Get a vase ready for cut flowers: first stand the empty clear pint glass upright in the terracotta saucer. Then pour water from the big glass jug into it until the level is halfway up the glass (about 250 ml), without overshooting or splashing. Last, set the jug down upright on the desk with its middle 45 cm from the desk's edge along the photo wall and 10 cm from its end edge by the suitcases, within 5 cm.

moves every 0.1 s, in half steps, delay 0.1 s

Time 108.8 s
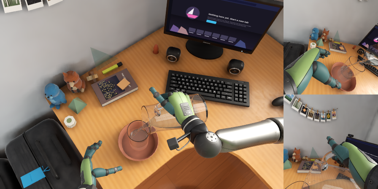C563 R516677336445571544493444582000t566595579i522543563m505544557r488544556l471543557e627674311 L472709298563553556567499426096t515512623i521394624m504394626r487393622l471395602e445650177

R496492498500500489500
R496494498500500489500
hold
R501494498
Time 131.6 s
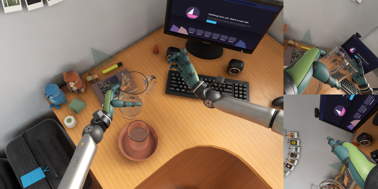C563 R529692386405471513510511599000t564596580i523580605m505584611r487578606l469568591e634677308 L491701359589518543544500410096t513512623i520397625m502399626r487396622l472395602e445674236

hold
L487494495501498498500
L472492488502494494500
L451486477504490491500
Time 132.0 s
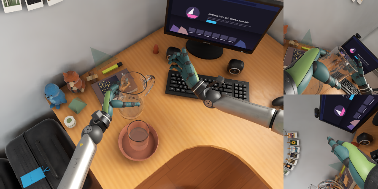C563 R529692386405471513510511599000t564596580i523580605m505584611r487578606l469568591e634677308 L490700358588517544545500411096t514512623i519397625m502399626r487397622l472395602e445674235

L437484469505488489500
L426480464505486487500
L428482460505484487500t508454503i500519504m503516500r499502500
L432484451505482489500
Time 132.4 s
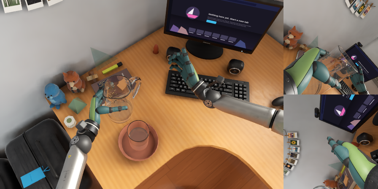C563 R529692386405471513510511599000t564596580i523580605m505584611r487578606l469568591e634677308 L475697352584508553553499415096t513512623i520397625m502399625r486396622l472395602e445675225

L440488442503482493500
L449492435502482494500
L456494429502480496500r500504501
L468496423501480498500
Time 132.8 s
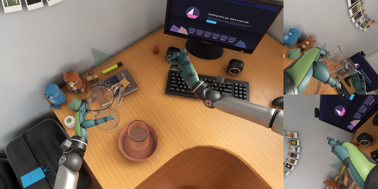C563 R529692386405471513510511599000t564596580i523580605m505584611r487578606l469568591e634677308 L462696337575503566566497425096t514512623i520396625m502399625r486396622l472395602e448676205

L479494417501480498500
L490494415503480499500
L500494413503480499500
L509496413503480499500
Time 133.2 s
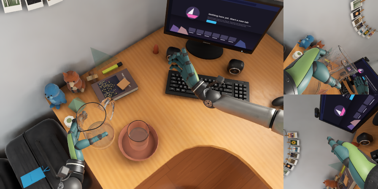C563 R529692386405471513510511599000t564596580i523580605m505584611r487578606l469568591e634677308 L458696319564503577577497436096t514512623i520396625m502399625r486396622l472395602e459678185

L519498415501482498500e591516415
L528500423501482498500t506454503i500518504e598514424
L534502430503482499500
L535508443502486501500
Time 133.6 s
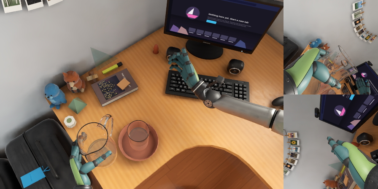C563 R529692386405471513510511599000t564596580i523580605m505584611r487578606l469568591e634677308 L463697302552504585585497448096t513512623i520396625m502399625r486396622l472395602e480681168

L531510457502490501500
L523510473503494499500
L515506485501496498500
hold
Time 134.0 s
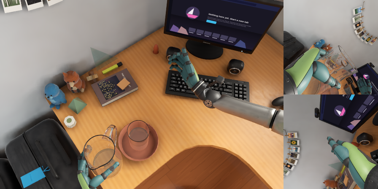C563 R529692386405471513510511599000t564596580i523580605m505584611r487578606l469568591e634677308 L467699295547503588588498453096t513512623i520396625m502399625r486396622l472395602e491681163

hold
hold
L502506501
L503514499503500499500
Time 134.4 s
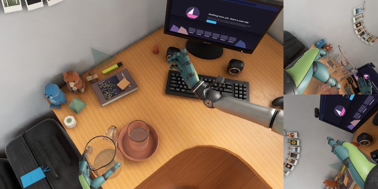C563 R529692386405471513510511599000t564596580i523580605m505584611r487578606l469568591e634677308 L468700295547504588588497453096t513512623i520396625m502399625r486396622l472395602e492681163

L501522498
L500526500
L502528501
L502524501i499517503m503517500r501504501
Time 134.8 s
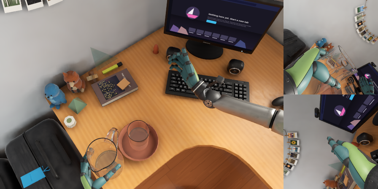C563 R529692386405471513510511599000t564596580i523580605m505584611r487578606l469568591e634677308 L468706295547503588588497453096t513512623i520396625m502399625r486396622l472395602e494684164

L503520499
L500516500
L500512500
L500512500500500500500t506466505i500513504m502513501r500503501
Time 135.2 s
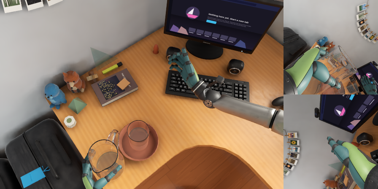C563 R529692386405471513510511599000t564596580i523580605m505584611r487578606l469568591e634677308 L468710295547503588588498453096t514512623i520395624m503399625r486396622l472395602e496686166

Lt500489503i499504501m500504500r500501500
L500508500498500499500t497500500i499499500m499499500r499499500
Lt497500500i498498499m499498500r499498500l500498499
Lt498499500i499497499m499497500r500497500l500497498
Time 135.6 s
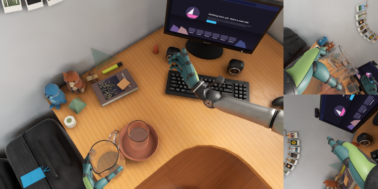C563 R529692386405471513510511599000t564596580i523580605m505584611r487578606l469568591e634677308 L469711295547503588588498453096t514517621i520396625m503398626r486396622l472394601e496686166

Lt499498500i499496498m499497500r500497499l500497498
Lt499501499i500492496m500493498r500494497l500496497
Lt500506495i501489494m501489495r501492495l500490492
Lt501512492i501484491m501485491r501484490l499486488
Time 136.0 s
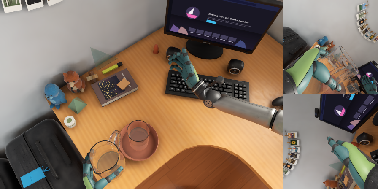C563 R529692386405471513510511599000t564596580i523580605m505584611r487578606l469568591e634677308 L469711295547503588588498453096t513519620i519392623m503391624r486390619l472390598e496686167

L498502499t502512492i501484489r501489493
Lt501507496i501489492m501491494r501491494l499495495
Li501493494l499498497
Li501499498l500500499
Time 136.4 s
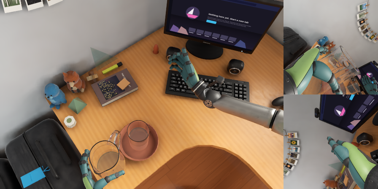C563 R529692386405471513510511599000t564596580i523580605m505584611r487578606l469568591e634677308 L468712295547503588588497453096t515530613i520378614m504379616r487378612l471380590e496686167

Ll500500501
Lt500499499
hold
L499500497
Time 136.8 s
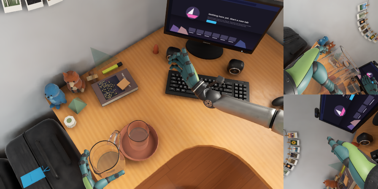C563 R529692386405471513510511599000t564596580i523580605m505584611r487578606l469568591e634677308 L468712295547503588588497453096t515529613i521378613m504377615r488376611l471381590e496686166

L494500489
L488498477
L481500464
L477500453
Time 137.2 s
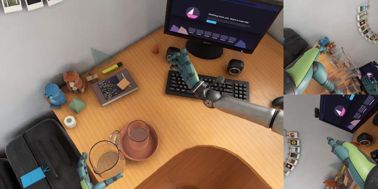C563 R529692386405471513510511599000t564596580i523580605m505584611r487578606l469568591e634677308 L466712290547503588588497453096t515529613i521378613m504377615r488376611l471381590e496683164

L472498449
L472494449
L472480449e502466470
L472464449
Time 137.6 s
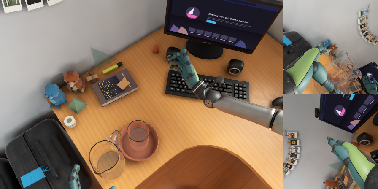C563 R529692386405471513510511599000t564596580i523580605m505584611r487578606l469568591e634677308 L460709278547503588588497453096t515529613i521378613m504377615r488376611l471381590e495676157

L473452447
L474446450
L479454458
L484468471
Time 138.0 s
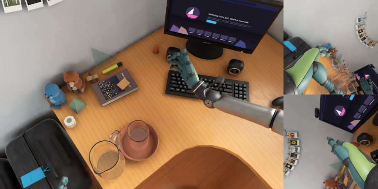C563 R529692386405471513510511599000t564596580i523580605m505584611r487578606l469568591e634677308 L455700269547504588588498453096t515529613i521378613m504377615r488376611l471381590e494667151

L491484485
L497494497
hold
hold
hold
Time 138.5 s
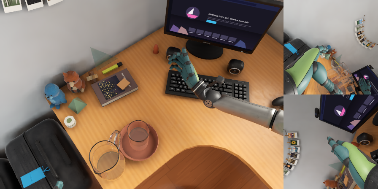C563 R529692386405471513510511599000t564596580i523580605m505584611r487578606l469568591e634677308 L453696266547503588588498453096t515529613i521378613m504377615r488376611l471381590e494663148

hold
L500502500
hold
L500502500
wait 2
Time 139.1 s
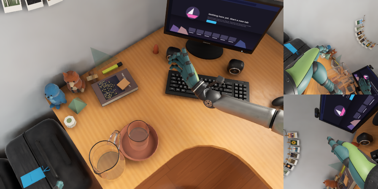C563 R529692386405471513510511599000t564596580i523580605m505584611r487578606l469568591e634677308 L453697266547503588588498453096t515529613i521378613m504377615r488376611l471381590e494663148

hold
hold
hold
hold
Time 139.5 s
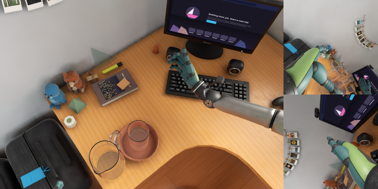C563 R529692386405471513510511599000t564596580i523580605m505584611r487578606l469568591e634677308 L453697266547503588588498453096t515529613i521378613m504377615r488376611l471381590e494663148

hold
hold
hold
hold
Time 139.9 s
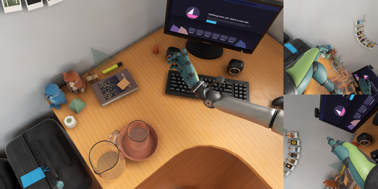C563 R529692386405471513510511599000t564596580i523580605m505584611r487578606l469568591e634677308 L453697266547503588588498453096t515529613i521378613m504377615r488376611l471381590e494663148

done
